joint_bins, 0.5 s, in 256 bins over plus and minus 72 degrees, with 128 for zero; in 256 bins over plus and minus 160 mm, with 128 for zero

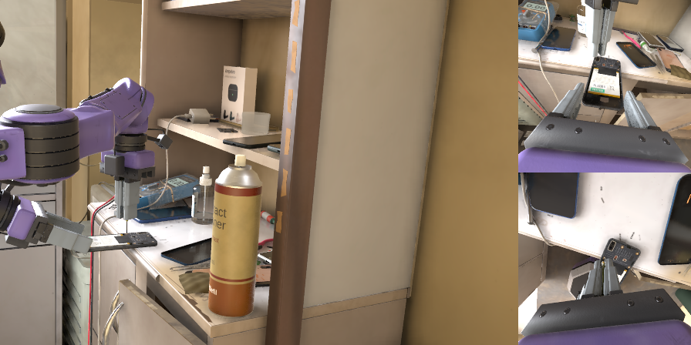R joints 93 -5 94 54 -51 -117 -112, 553 78 51, 0 0 -100, 50 -86 1, 7. L joints 129 5 42 136 4 95 119, 459 54 17, 91 -5 -41, -5 -100 0, 72. Torso joints 487. Camera 237 -937 350, 50 84 -19, 86 -50 7

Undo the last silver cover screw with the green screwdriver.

139 128 111 127 142 139 210 1 129 129 129 129 129 128 127 188 125
